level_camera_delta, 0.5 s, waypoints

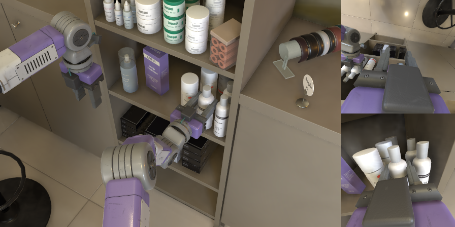R 88 929 817, 58 0 81, 81 0 -58, 44. L -232 812 728, 0 100 0, -85 0 52, 44. Camera 1039, -2 77 64, 100 2 0

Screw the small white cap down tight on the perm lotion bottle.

R492499489500500500515 L500500500
